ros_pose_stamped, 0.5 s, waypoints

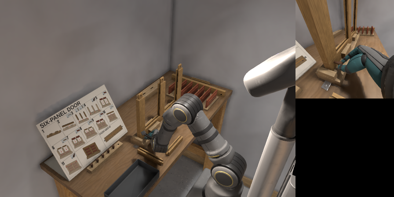R 523 -146 59, 76 -2 -65, 0 -100 4, 2, tips 14 29 104, 14 49 105, 6 38 53. Base. Camera -64 662 979, 48 -67 -56, -81 -58 0
pose: {position: {x: 0.5226, y: -0.1457, z: 0.0590}, orientation: {x: 0.909, y: 0.007, z: 0.415, w: 0.016}}
gripper: {position: 0.0021}
thumb: {thumb_x: 0.0140, thumb_y: 0.0285, thumb_z: 0.1044}
index: {index_x: 0.0136, index_y: 0.0485, index_z: 0.1054}
middle: {middle_x: 0.0057, middle_y: 0.0380, middle_z: 0.0530}
base: {forward: 0.0000, left: 0.0000, turn_left: 0.000}

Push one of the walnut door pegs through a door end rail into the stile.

pose: {position: {x: 0.5393, y: -0.1458, z: 0.0595}, orientation: {x: 0.909, y: 0.011, z: 0.415, w: 0.015}}
gripper: {position: 0.0005}
thumb: {thumb_x: 0.0151, thumb_y: 0.0402, thumb_z: 0.1007}
index: {index_x: 0.0153, index_y: 0.0375, index_z: 0.1014}
middle: {middle_x: 0.0057, middle_y: 0.0381, middle_z: 0.0530}
base: {forward: -0.0001, left: 0.0002, turn_left: 0.000}
